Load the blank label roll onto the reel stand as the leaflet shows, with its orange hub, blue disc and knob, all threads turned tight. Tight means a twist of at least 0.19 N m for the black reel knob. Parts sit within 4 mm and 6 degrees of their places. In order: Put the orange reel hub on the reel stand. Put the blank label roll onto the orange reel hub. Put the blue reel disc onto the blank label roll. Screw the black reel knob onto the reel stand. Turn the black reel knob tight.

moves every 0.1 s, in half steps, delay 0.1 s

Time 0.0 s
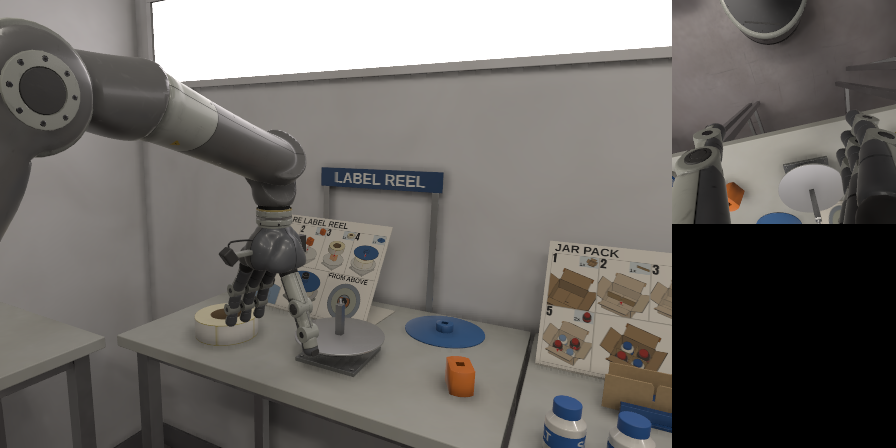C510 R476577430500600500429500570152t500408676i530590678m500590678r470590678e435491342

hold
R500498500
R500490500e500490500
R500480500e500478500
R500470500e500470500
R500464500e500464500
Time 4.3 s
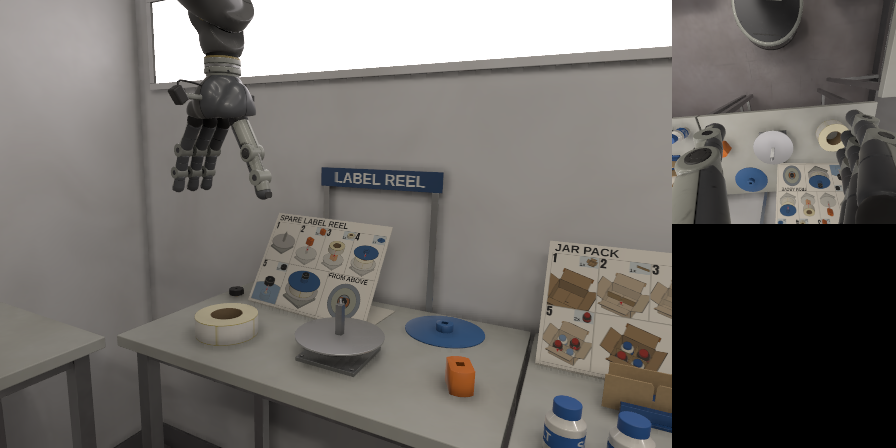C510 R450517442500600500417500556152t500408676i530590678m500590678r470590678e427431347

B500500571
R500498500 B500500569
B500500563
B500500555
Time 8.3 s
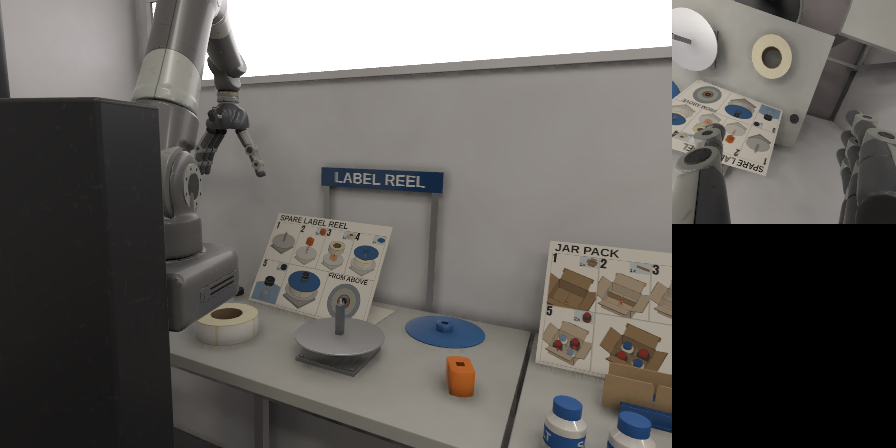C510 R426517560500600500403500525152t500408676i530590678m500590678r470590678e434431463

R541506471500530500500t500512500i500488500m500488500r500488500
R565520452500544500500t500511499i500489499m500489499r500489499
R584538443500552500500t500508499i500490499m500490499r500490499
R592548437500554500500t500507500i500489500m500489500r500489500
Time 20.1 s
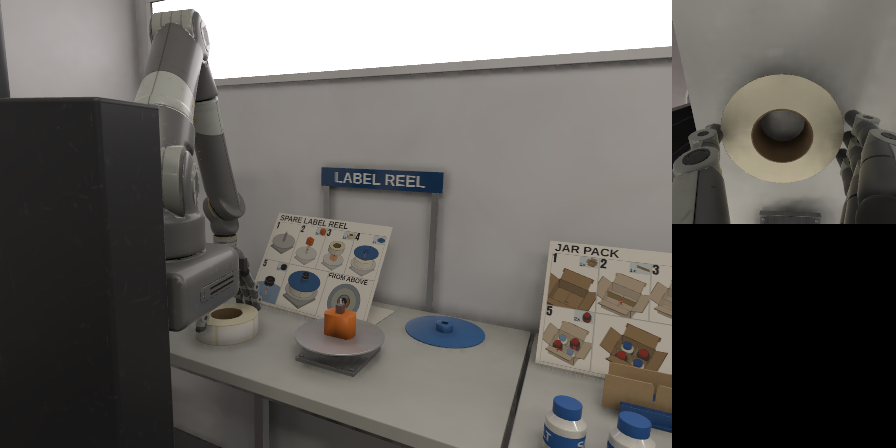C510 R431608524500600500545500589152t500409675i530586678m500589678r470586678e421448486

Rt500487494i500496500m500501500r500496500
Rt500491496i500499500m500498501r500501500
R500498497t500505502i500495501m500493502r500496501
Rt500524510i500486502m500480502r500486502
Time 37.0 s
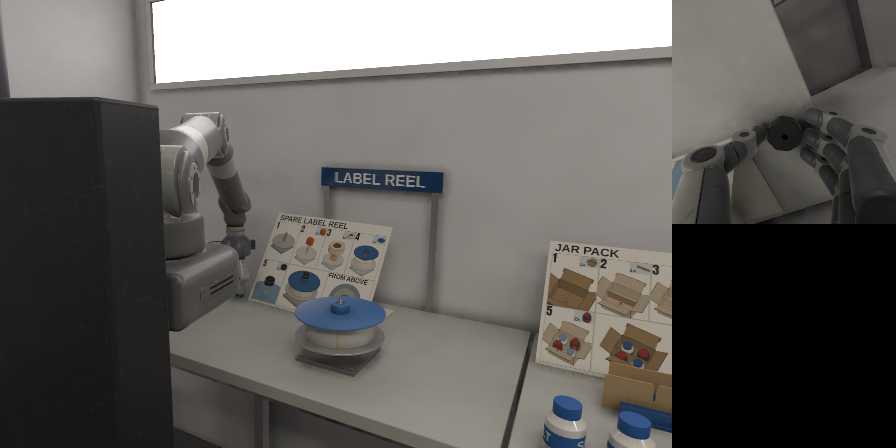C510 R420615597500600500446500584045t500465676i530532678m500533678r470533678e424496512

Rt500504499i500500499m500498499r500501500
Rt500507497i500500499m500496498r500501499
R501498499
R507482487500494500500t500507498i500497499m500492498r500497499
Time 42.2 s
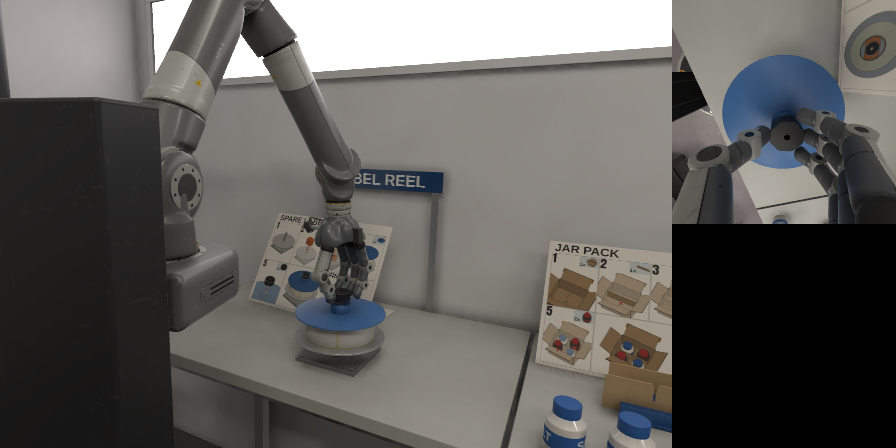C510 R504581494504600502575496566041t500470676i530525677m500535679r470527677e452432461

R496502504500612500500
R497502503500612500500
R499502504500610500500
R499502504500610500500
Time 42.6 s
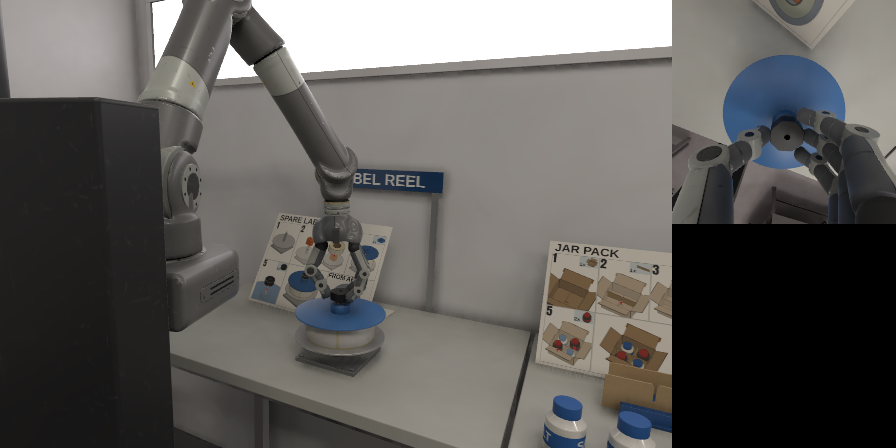C510 R503581495504600499599496486041t500470676i530525677m500535679r470527677e444435470

R500502503500612500500e457534551
R500502503500612500500
R501502504500610500500
R503502503500610500500
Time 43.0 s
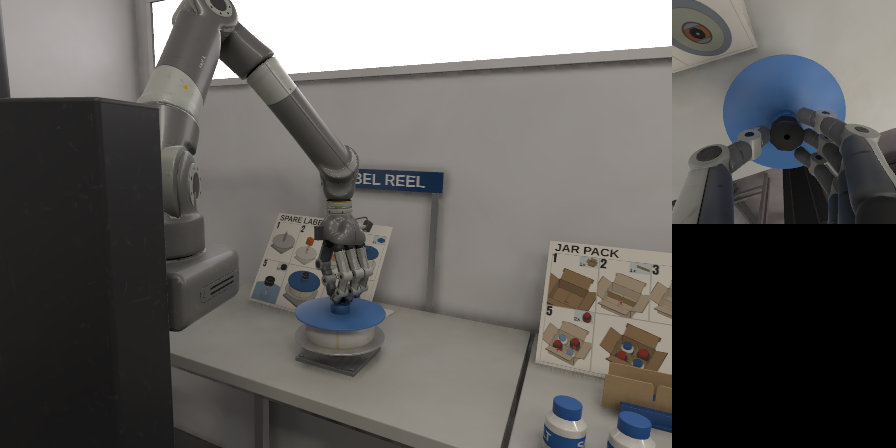C510 R504581495502600497554496416041t500470676i530525677m500535679r470527677e435442480

R503502500500610500500
R503502500500612500500
R503502500500612500500
R503502500500610500500
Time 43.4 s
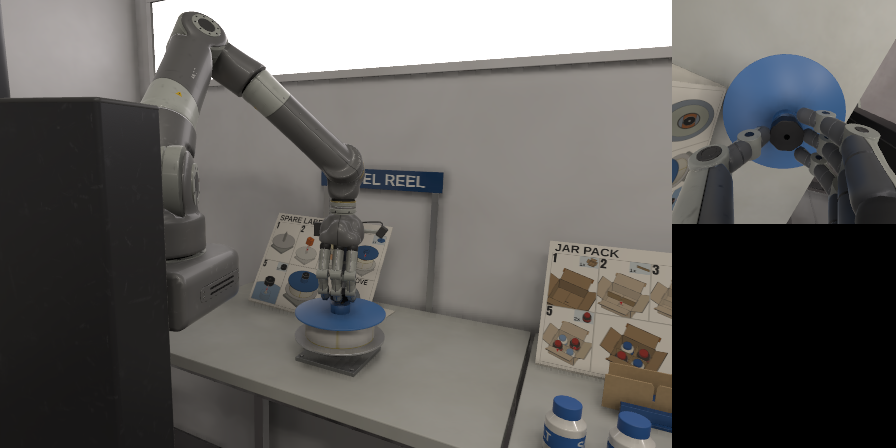C510 R505581496499600496471496404041t500470676i530525677m500535679r470527677e427452490

R503502497501610501500
R501502499501598501500
R501502499500580500500
R501502499500548500500
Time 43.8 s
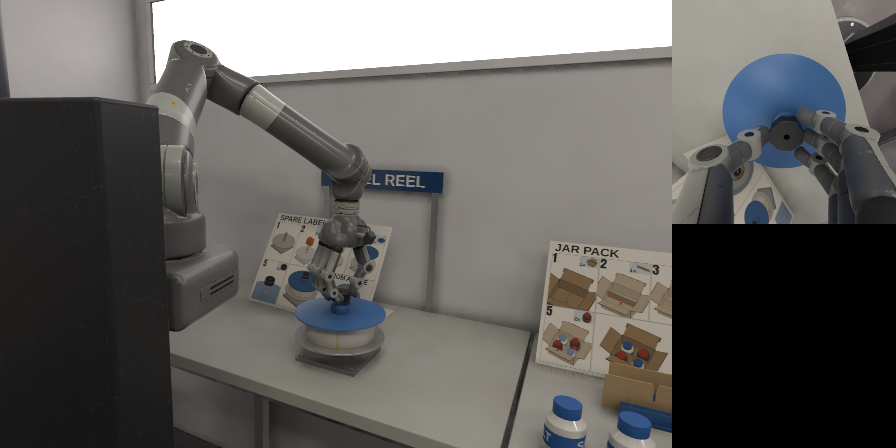C510 R505581495497600499410496456041t500470676i530525677m500535679r470527677e422463498

R500502500
hold
hold
Rt500503499m500493498
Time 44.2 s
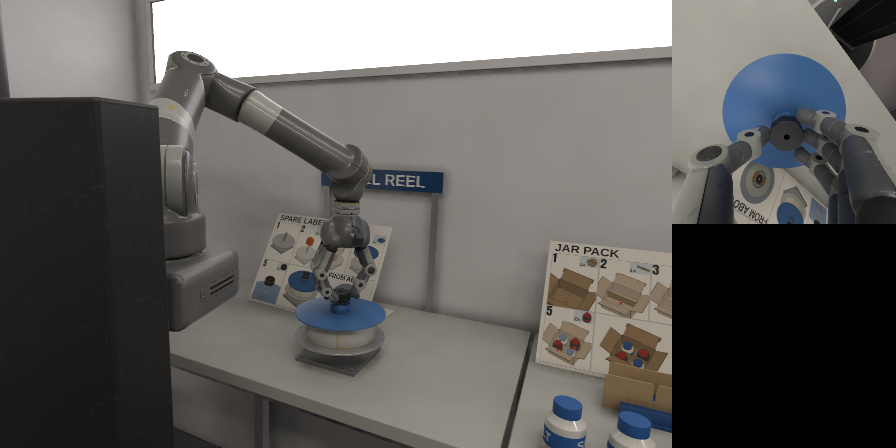C510 R506581495497600500403497476041t500470676i530525677m500534679r470527677e420466500

Rt500501500m500499500
R500502500499498501500t500499500i500501500m500501500r500501500
R500502500500494500500t500497500i500503500m500502500r500503500
R497502500501468499500t500496500i500505500m500503500r500505500
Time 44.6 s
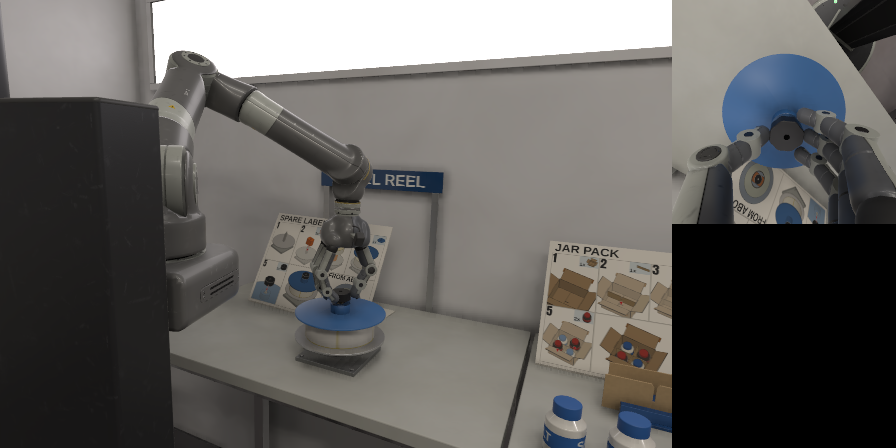C510 R506581495496600499403496475044t500469676i530525677m500536679r470527677e421466500

R496500499500438497500t500493500i500509500m500506500r500507500
R497500497500414497500t500491500i500511501m500506500r500509501
R497500497501400499500t500493500m500502500
R499498499501394499500t500496500m500498500r500505501
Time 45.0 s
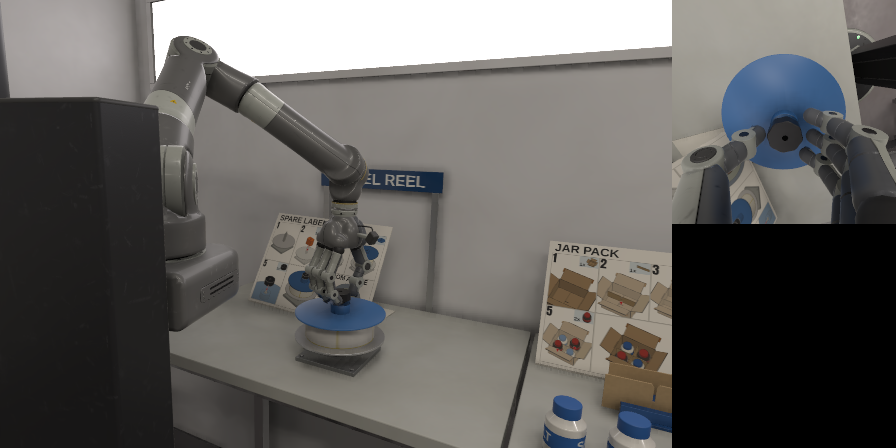C510 R505582495498600499429498430057t500461676i530535678m500541679r470535677e423460496

R499498499503392497500
R497498500501392499500i500501500
R497498500501392499500i500501500m500499499
R500500500503394500500
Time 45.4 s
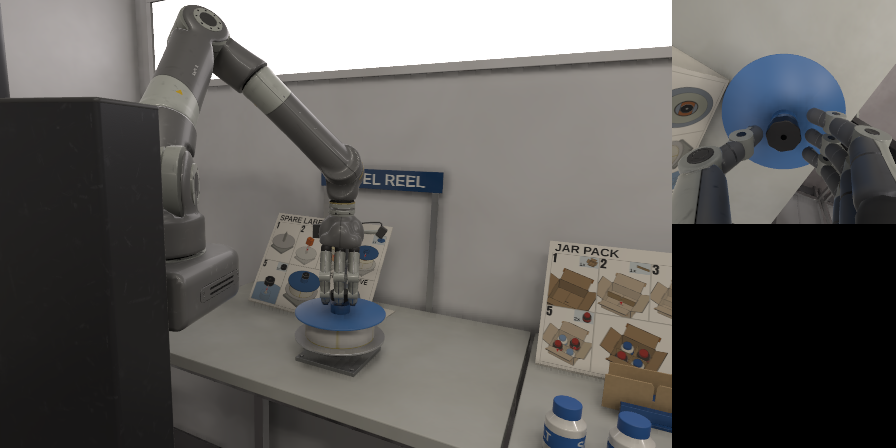C510 R504582495500600499505499400057t500459676i530538678m500539679r470538678e430448487

R501500499500394500500
R500498500500394500500
R499498501500394500500
R499500499500394500500
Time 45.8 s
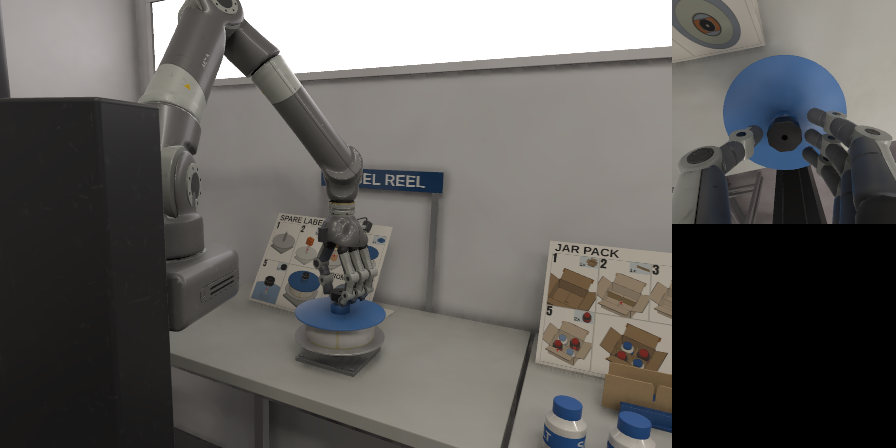C510 R504581495500600500577500436056t500459676i530539678m500539678r470539678e439440477

R500500497500392500500
R501500499500392500500
R500500500500394500500
R500500500500394500500
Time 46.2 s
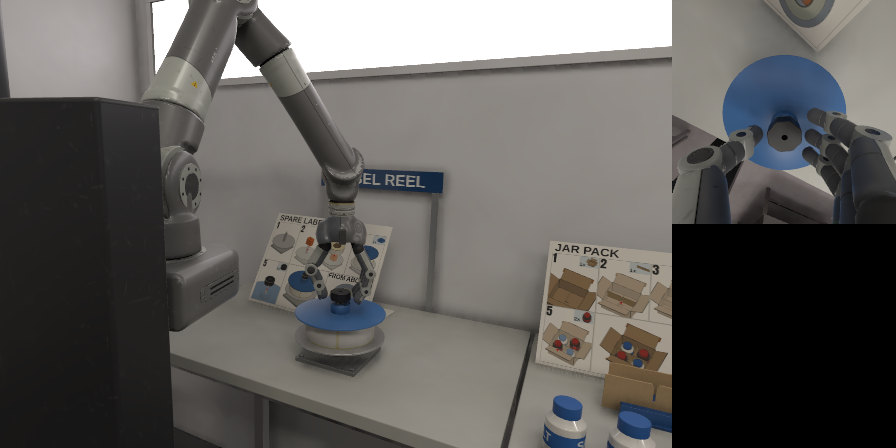C510 R504582495500600500599500515056t500459676i530539678m500539678r470539678e447436469

R500498500500394500500
R500498500499394501500
R500500500499394501500
R500502500500394500500
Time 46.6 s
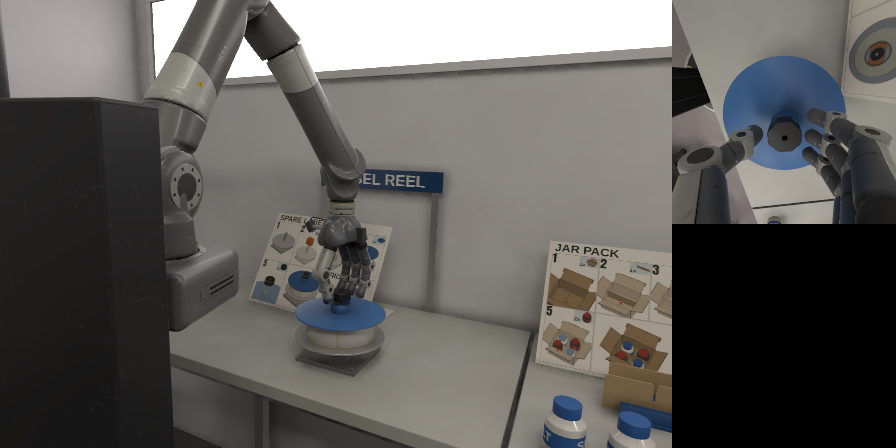C510 R504581495500600500556500583056t500459676i530539678m500539678r470539678e454433463

R500500500500394500500
R500498500500392500500
R500500500500394500500e519498482
R500500500500394500500
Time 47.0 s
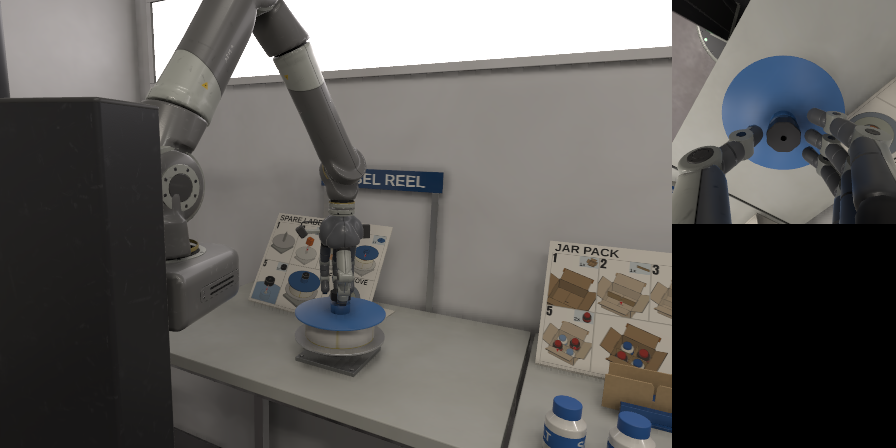C510 R504581495500600500476500597056t500459676i530539678m500539678r470539678e460432457

R500500500500392500500
R501500499500392500500
R500500500500394500500
R500500500500394500500
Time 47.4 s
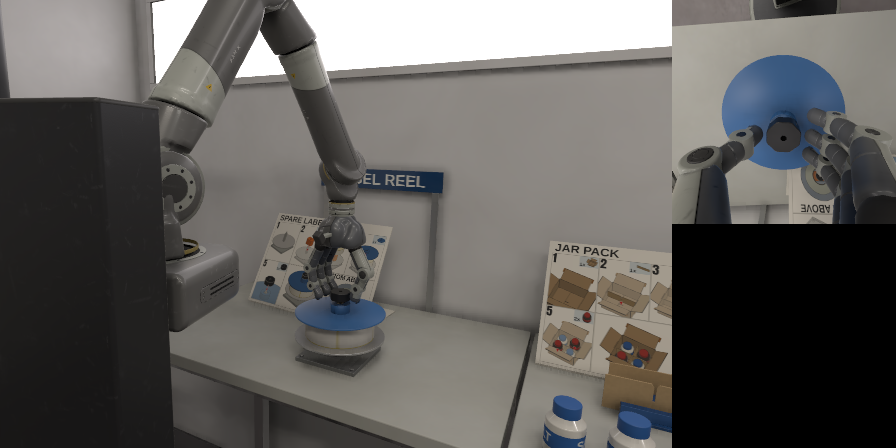C510 R504581495500600500412500547056t500459676i530539678m500539678r470539678e464432453

R500500500500396500500
R500500500500408500500
R500500500500426500500t500504500i500496500m500496500r500496500
R500500500500458500500t500512500i500488500m500488500r500488500
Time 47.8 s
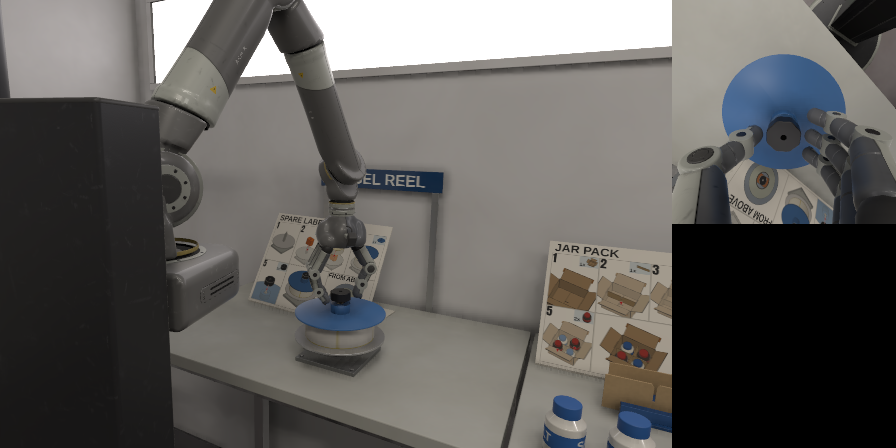C510 R504581495500600500403500475056t500459676i530539678m500539678r470538678e469432449

Rt500501500i500499500m500500501r500499500
Rt500505499i500498500m500498500r500498500
Rt500507498i500498499m500498499r500499499
Rt500510498i500494499m500494499r500495499
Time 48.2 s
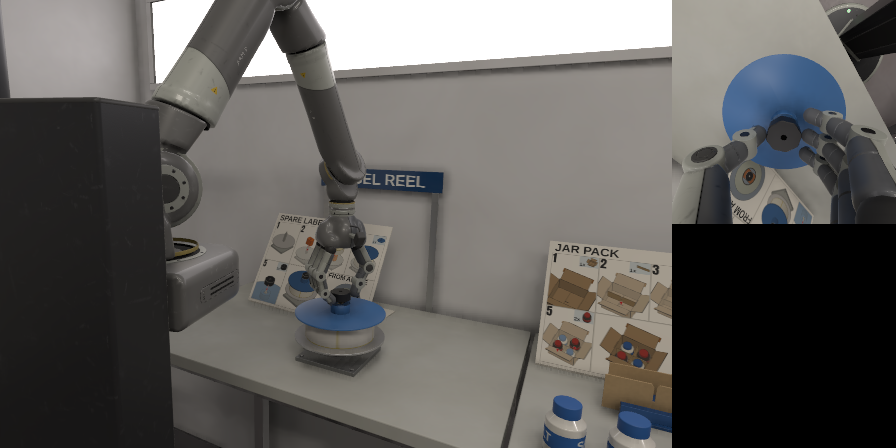C510 R505581495500600500407500464046t500465676i530534678m500534678r470533678e470432447

hold
Rt500508498m500495499r500496499
R496500499500506500500t500508498i500498500m500494499r500497500
R496500499500530500500t500509498
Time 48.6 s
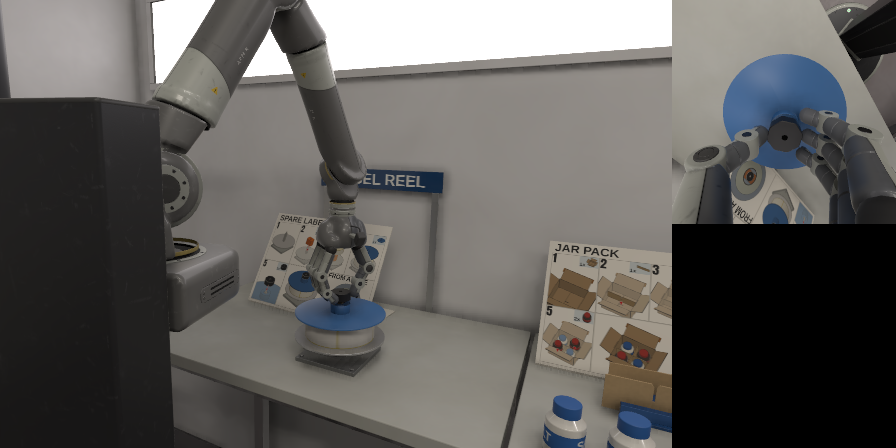C510 R505581495500600500407500464043t500467676i530528677m500533678r470528677e470432447

R496500499499560501500
R496500499499586501500e479498521
R496500499500604500500
R496500499500610500500m500494499
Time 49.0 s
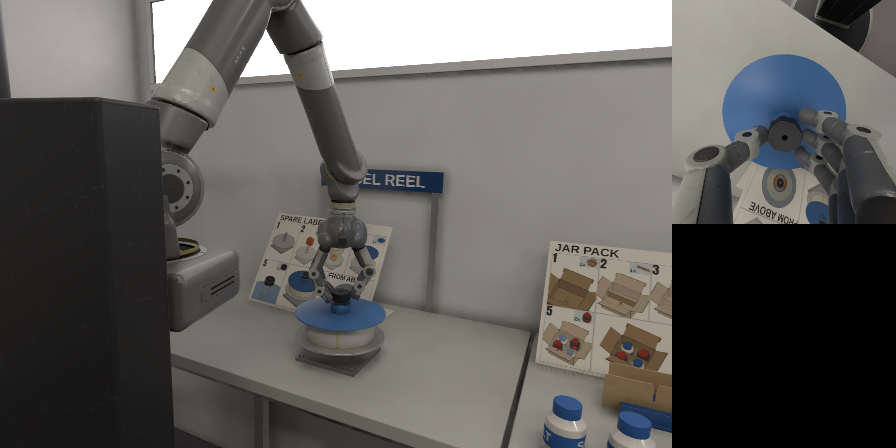C510 R505582495500600500401500515042t500467676i530527677m500533678r470527677e468432450

R497500500500610500500
R497500500500610500500
R496500501500608500500t500508498
R496500501500610500500
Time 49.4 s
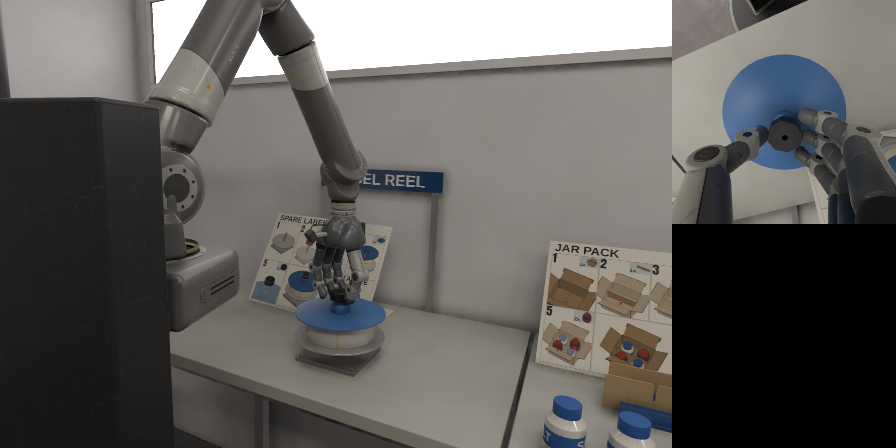C510 R505582494500600500445500583042t500468676i530527677m500533678r470527677e463432455

R496500501500610500500
R497500503500610500500
R499500501500610500500e470506529
R499500501500610500500t500509498i500498500m500492499r500499500
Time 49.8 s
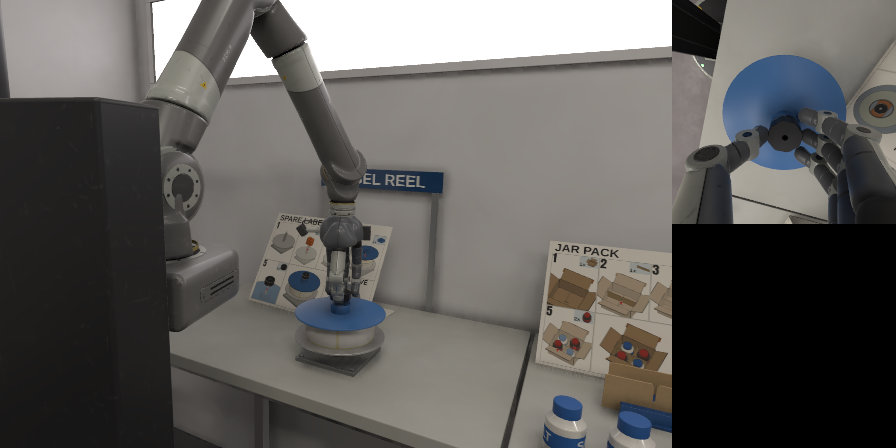C510 R505582494500600500525500597042t500468676i530527677m500533678r470527677e458433459

R497500503500608500500
R500500503500608500500
R500500503500608500500
R500500503500608500500
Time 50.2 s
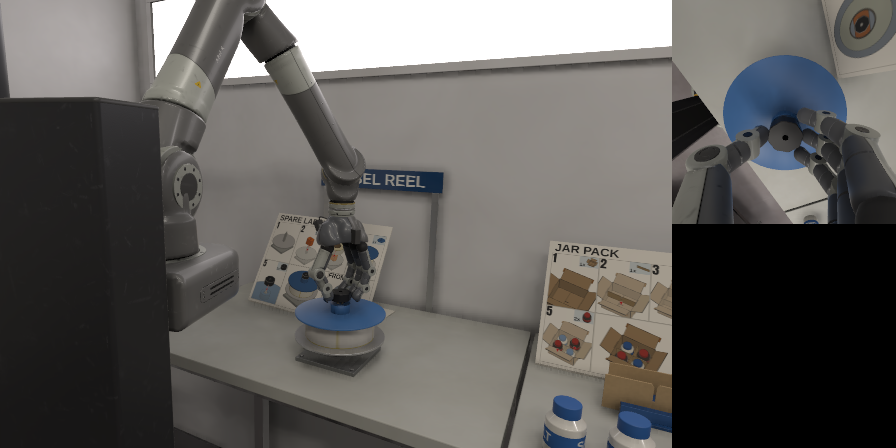C510 R504582494500600500589500546042t500468676i530525677m500533679r470526677e452434465

R501500501500608500500
R501500501500608500500
R501500501500608500500
R501500499500608500500e459524541
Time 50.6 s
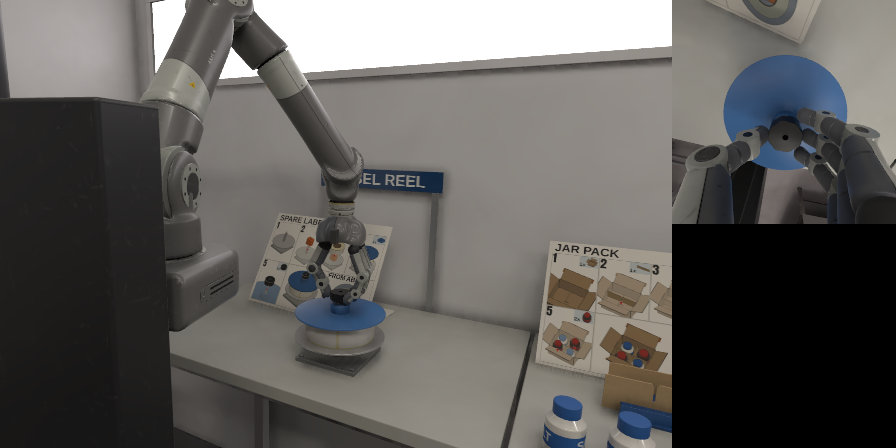C510 R504582495500600500594500465042t500468676i530525677m500534679r470526677e445437471

R501502499500608500500
R501502499500608500500
R500500497500608500500
R500502497500606500500
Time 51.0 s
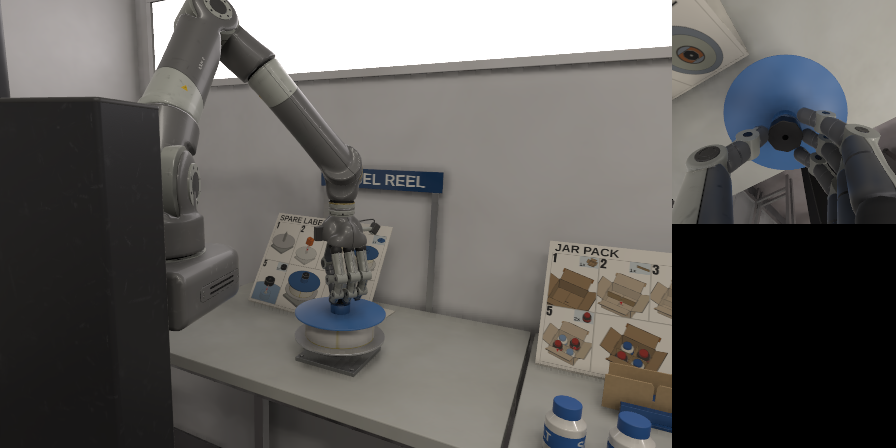C510 R504582495500600500536500407042t500468676i530525677m500533679r470526677e436442480

R500502497500608500500
R499500496499608501500
R499502496499608501500
R497502497500608500500
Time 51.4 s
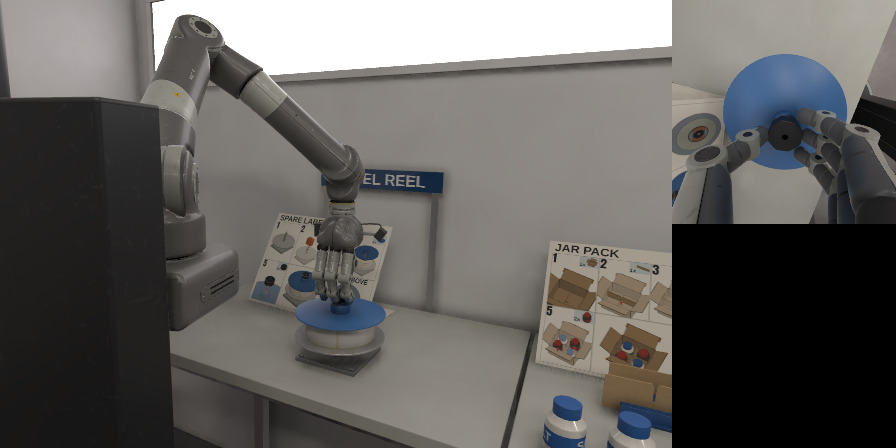C510 R505582495500600500455500411042t500468676i530525677m500533679r470526677e427452490

R497502497500604500500
R497502497500592500500
R497502497500574500500t500509498m500492498r500499500
R497502497501542501500
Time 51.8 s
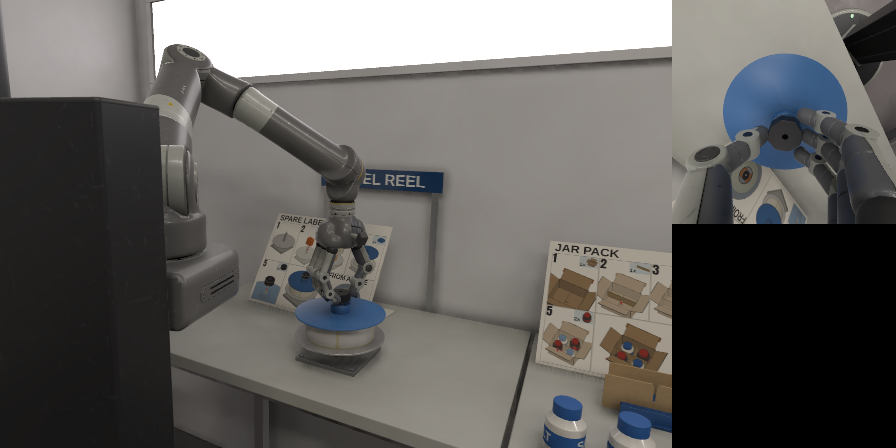C510 R505582495501600500406501465042t500468676i530525677m500533679r470526677e418464498

hold
hold
Rt500507499m500494499
Rt500502500m500498500
Rt500499500i500501500m500501500r500501500
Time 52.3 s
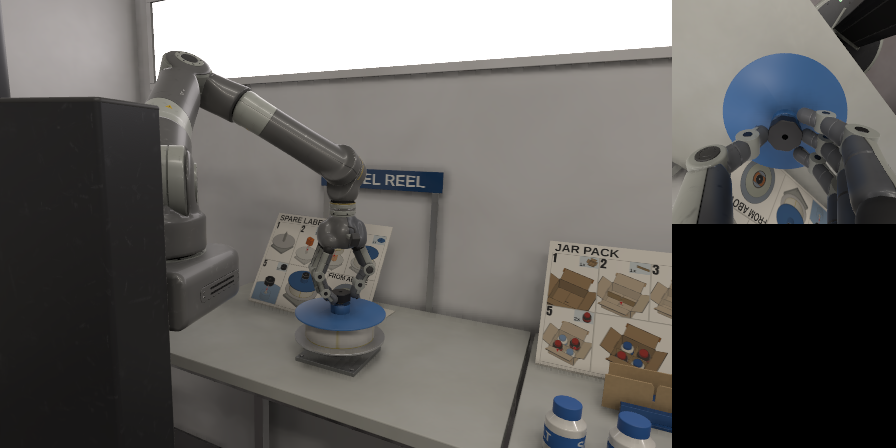C510 R505582495500600500403500476042t500468676i530525677m500533679r470525677e417467499

R497502497499492501500t500498500i500503500m500502500r500503500
R497502497499466501500t500497500i500504500m500503500r500504500
R499502499500438500500t500496500i500505500m500505500r500505500
R499500499500414500500t500492499i500510500m500506499r500510500
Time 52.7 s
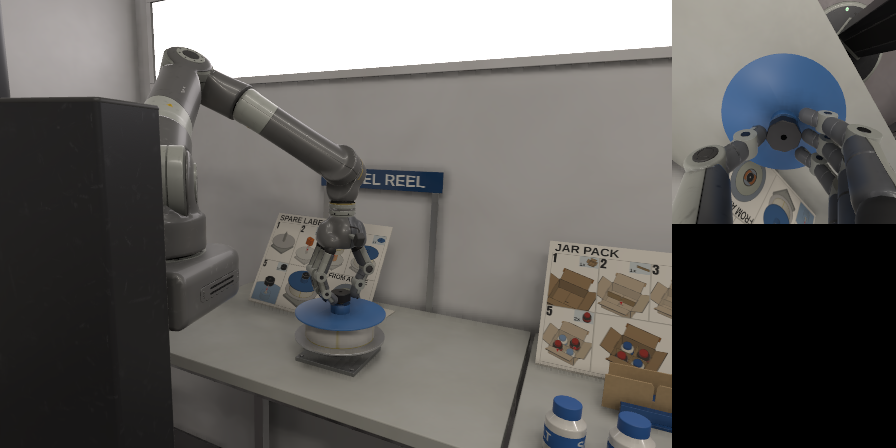C510 R504582495500600500409500459048t500464676i530528677m500535679r470528677e418465498

R499498499500398500500t500494500i500510501m500503500r500510501
R500498500500392500500t500497500m500501500
R500500500500392500500
R500500500500392500500
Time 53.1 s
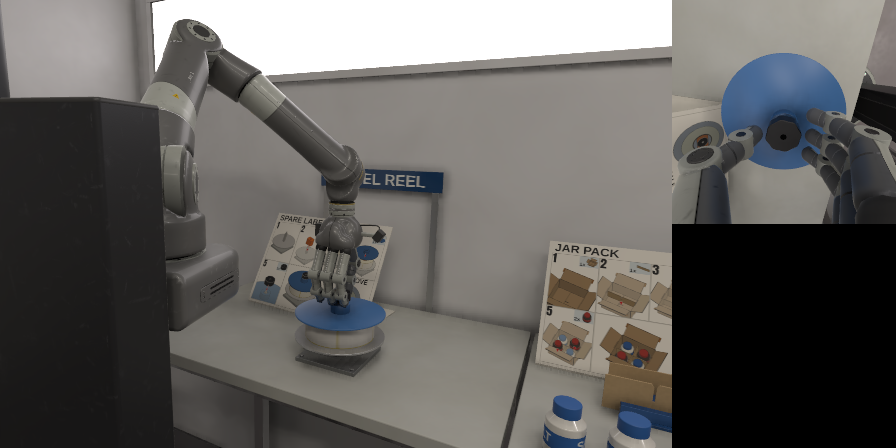C510 R504582495500600500464500407057t500459676i530538678m500539678r470538678e425453491

R500500500500392500500
R500498500500394500500
R500498500500394500500
R500500500500392500500
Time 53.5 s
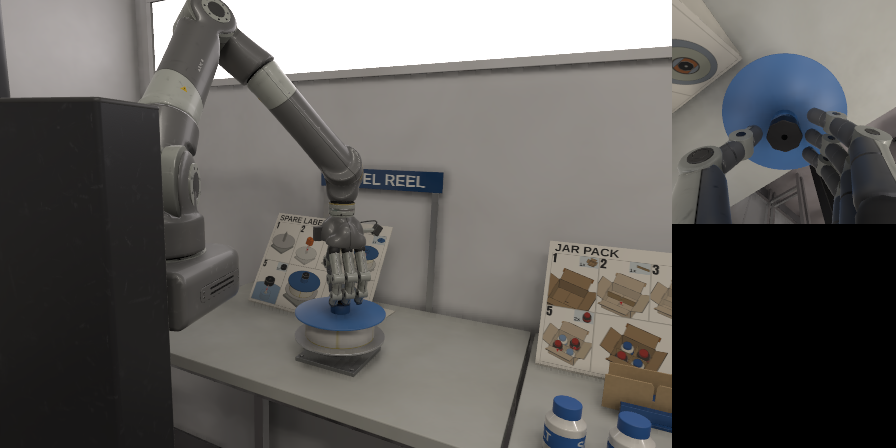C510 R504582495500600500545500411057t500459676i530539678m500539678r470539678e435444482

R501500499500392500500
R501498499500392500500
R500498500500394500500
R500500500500394500500
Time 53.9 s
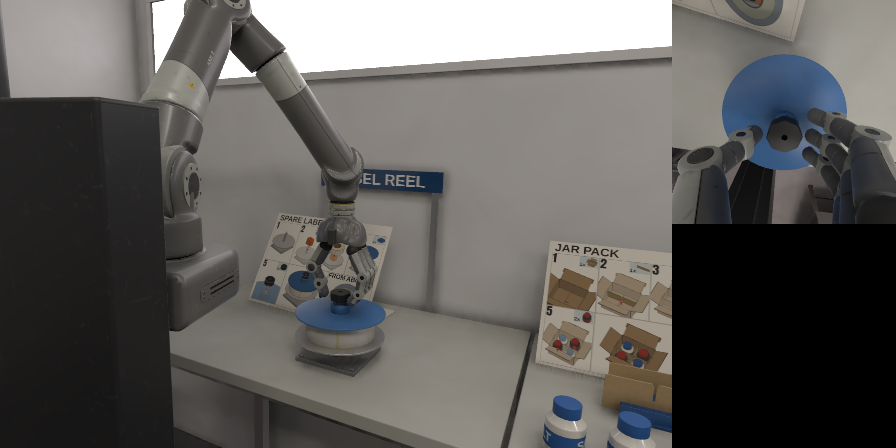C510 R504582495500600500597500475057t500459676i530539678m500539678r470539678e444438473

R500500500500394500500
R500500500500392500500
R500500500501392501500
R499500499499392501500
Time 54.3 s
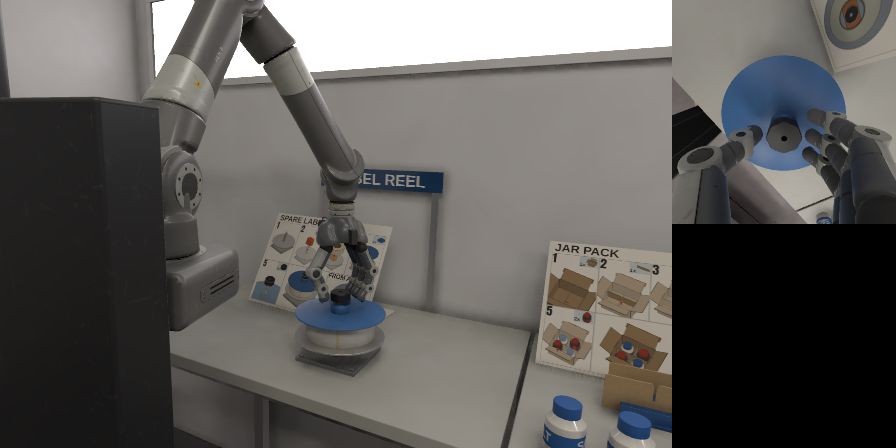C510 R504582495500600500584500555057t500459676i530539678m500539678r470539678e451434466

R500498500500394500500
R500500500500394500500
R501500499500394500500
R500500500500392500500
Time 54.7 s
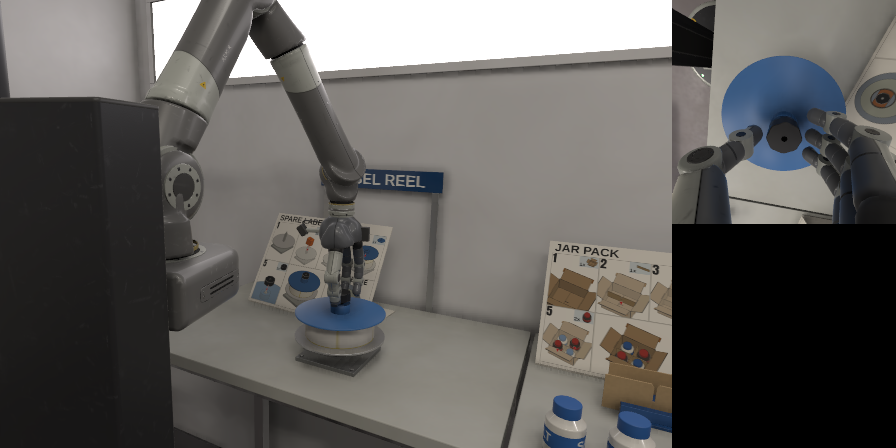C510 R504582495500600500515500599057t500459676i530539678m500539678r470539678e457433460

R500500500500392500500e519498482
R500500500499392501500
R500500500499394501500
R500500500500394500500
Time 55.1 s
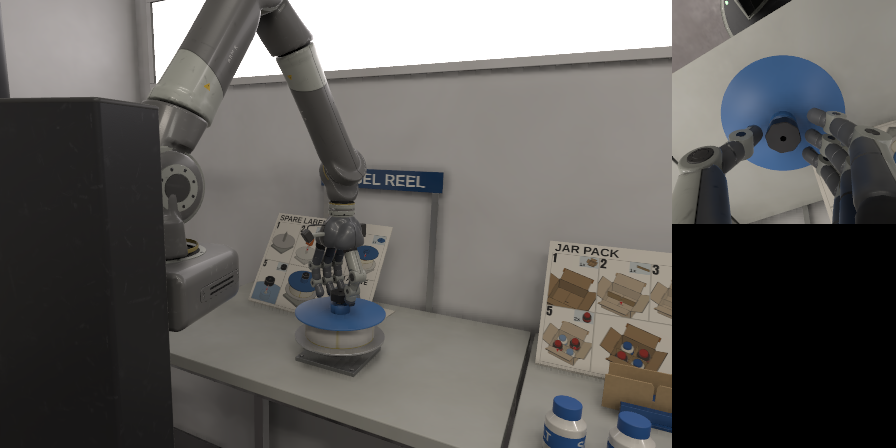C510 R504582495500600500437500577057t500459676i530539678m500539678r470539678e462432456

R500500500500392500500
R500500500500392500500
R500500500500396500500
R500500500500408500500
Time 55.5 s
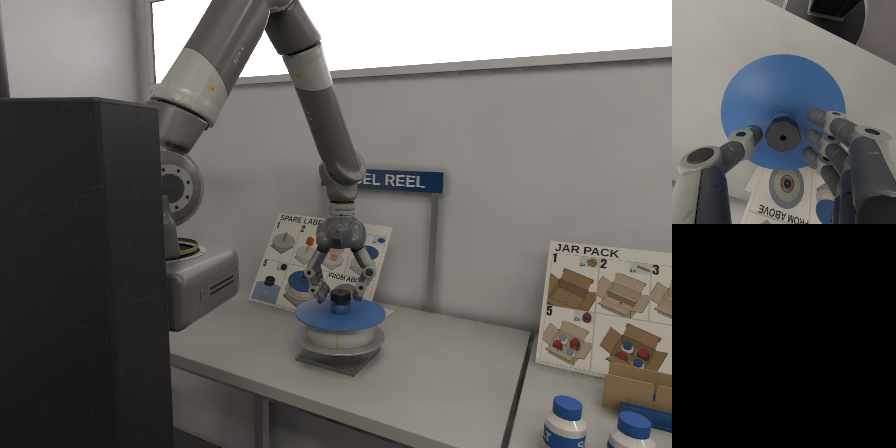C510 R504582495500600500400500505057t500459676i530539678m500539678r470539678e467432451

R500500500500426500500t500505500i500495500m500495500r500496500
R500500500500460500500t500512500i500488500m500488500r500488500
R500500500501488501500t500504499i500498499m500498499r500498499
Rt500503500i500498500m500497500r500498500
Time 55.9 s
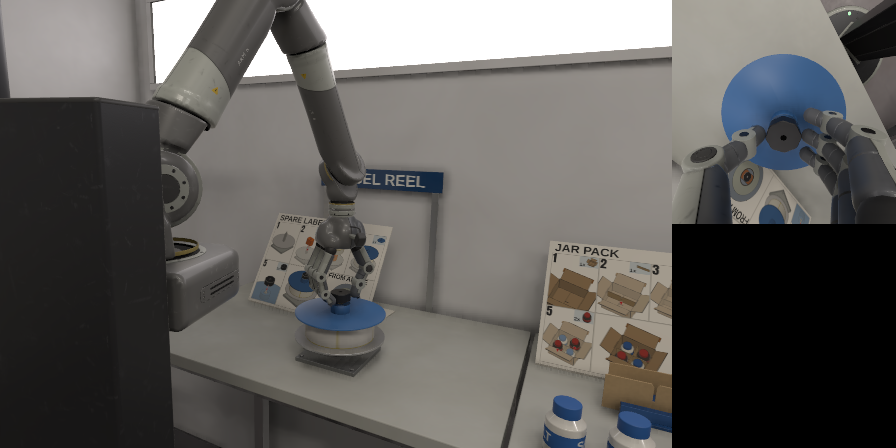C510 R504582495500600500408500461045t500465676i530532678m500533679r470532678e471433448

Ri500499500r500499500
Rt500506499i500496500m500496500r500496500
Rt500509498i500495499m500495499r500495499
Rt500511497i500495499m500494498r500495499
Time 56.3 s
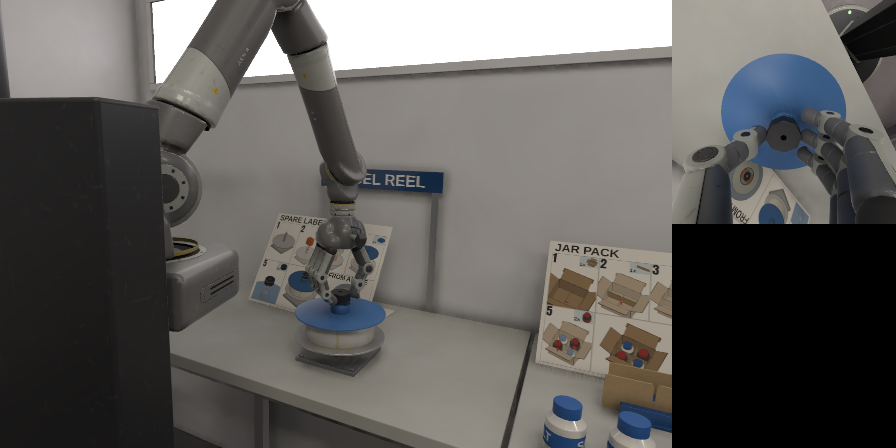C510 R504582495500600500408500461044t500465676i530530678m500533679r470530678e471433447

R499500499500506500500
R499498499500530500500m500493499
R497498500499560499500t500509498
R497500500499588499500i500499500
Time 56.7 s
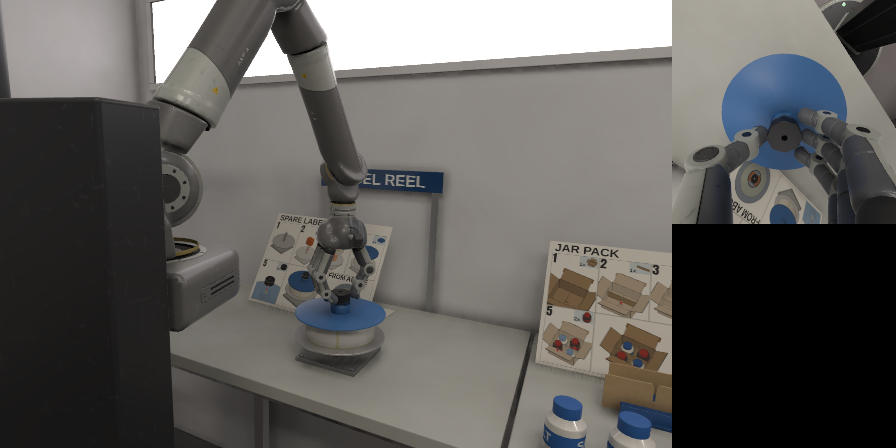C510 R505582495500600500403500477043t500467676i530526677m500533678r470527677e471433448

R496500499500604500500
R497498500500608500500m500493498e472498522
R497500500500610500500
R497500500500610500500
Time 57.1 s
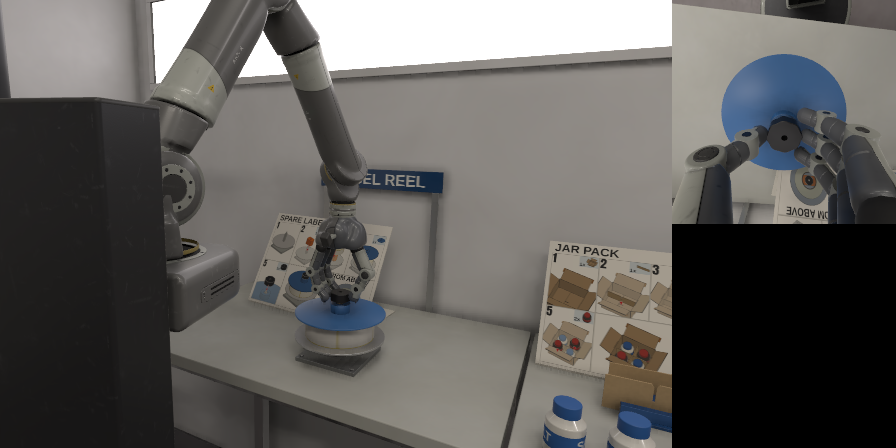C510 R505582495500600500414500552043t500467676i530526677m500533678r470526677e466432452

R497498500500610500500
R497500500500610500500
R497500500500610500500
R497498500500610500500
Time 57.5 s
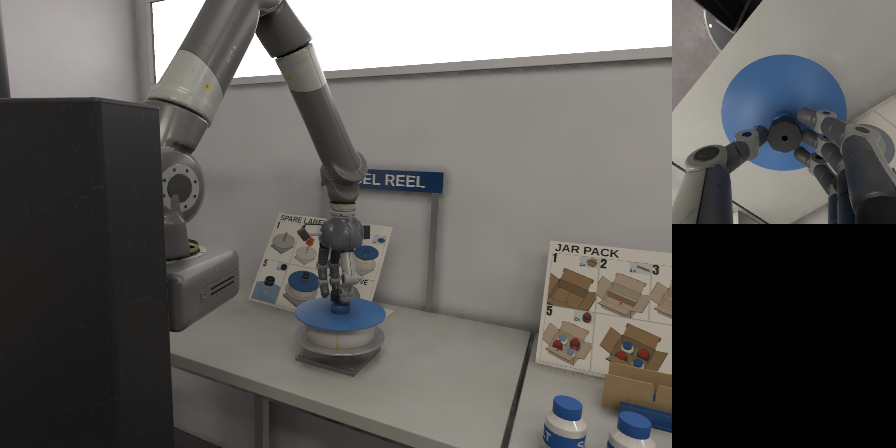C510 R505582494500600500481500598043t500467676i530526677m500533678r470526677e461433457

R499500501500610500500
R499500501500610500500e469506531
R499498501500610500500
R499500501500610500500
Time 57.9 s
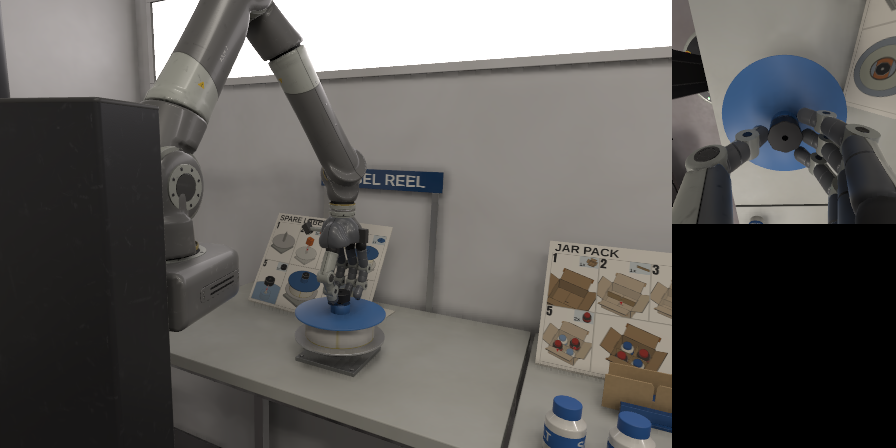C510 R504582494500600500561500579043t500467676i530526677m500534678r470526677e455433462

R500500503500608500500
R500498503500608500500
R501500501500608500500
R501500501500608500500i500499500m500490498r500499500
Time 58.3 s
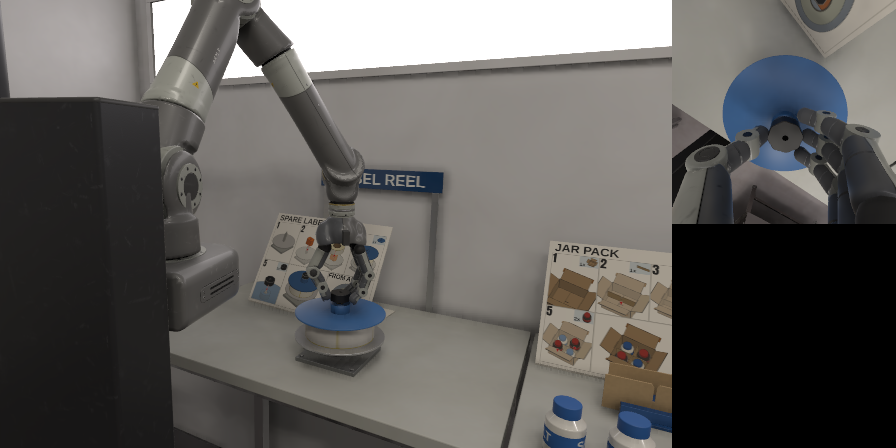C510 R504582495500600500600500507043t500468676i530526677m500534678r470526677e449435468

R500500500500608500500
R500500500500608500500
R501500499500608500500e456528541
R501500499500608500500
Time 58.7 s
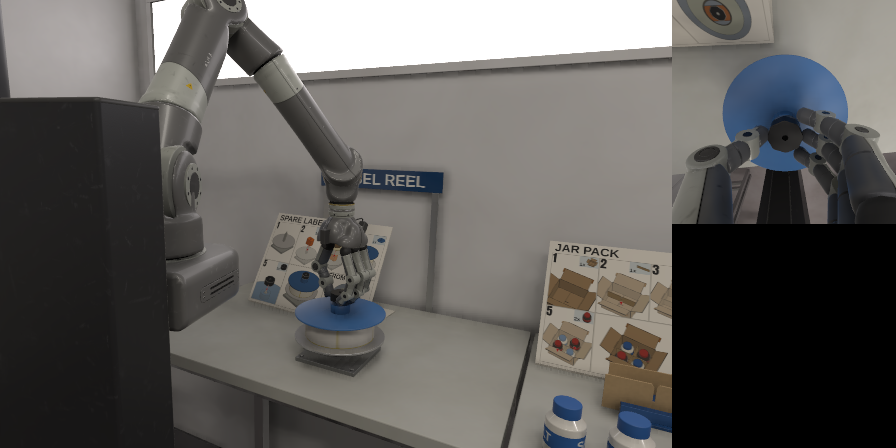C510 R504582495500600500572500430042t500468676i530525677m500534678r470526677e441439476

R500500497500608500500
R500500497500608500500
R500500497499608501500
R499500499499608501500
